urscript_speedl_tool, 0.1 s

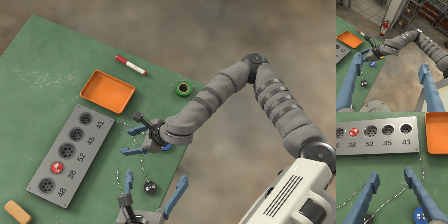R -34 1374 550, -58 80 16, 27 0 96, 56. L 44 1057 326, 26 44 86, 95 -28 -15, 124. Camera 1475, 6 90 43, 100 -7 0

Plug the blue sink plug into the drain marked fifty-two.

speedl(in_tool([-0.161, 0.135, -0.089, -0.28, -0.03, 0.38]), a=5) # right
rq_move(141) # right
speedl(in_tool([0.000, 0.000, 0.000, 0.00, 0.00, 0.00]), a=5) # left
rq_move(0) # left
